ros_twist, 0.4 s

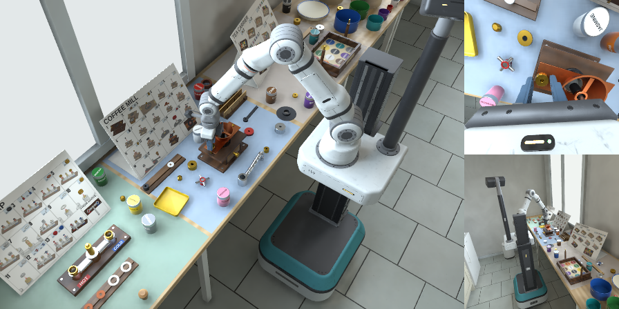R 301 -430 131, 0 -1 -100, -92 -38 0, 31. Base. Camera 1116 265 1410, -50 -36 -78, -59 81 0

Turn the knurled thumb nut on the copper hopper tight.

twist: {linear: {x: 0.001, y: 0.000, z: -0.006}, angular: {x: 0.00, y: 0.01, z: 1.96}}
gripper: {position: 0.031}
cmd_vel: {linear: {x: 0.000, y: 0.000}, angular: {z: 0.000}}
